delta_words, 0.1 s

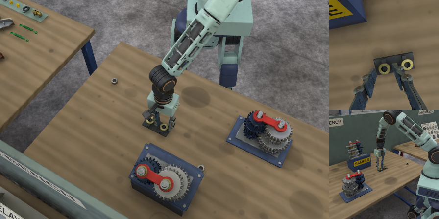R -5 1087 608, 1 100 0, -90 1 43, 44. Base. Camera 1131, 0 85 52, 100 0 0

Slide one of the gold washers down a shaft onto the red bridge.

R down 9 tipaway 0 B500500500
